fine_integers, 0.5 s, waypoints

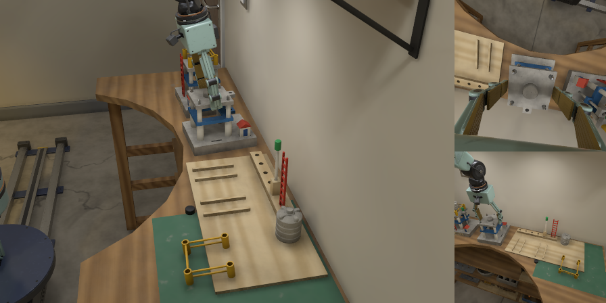R 852 -143 157, 17 2 -98, -12 99 0, 126. Camera 662 -1455 772, 16 84 -53, 98 -19 -1
85232,-14303,15690,-1751,29620,146,12550

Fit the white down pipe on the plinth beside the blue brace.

84945,-14903,18408,-1752,29572,129,12538
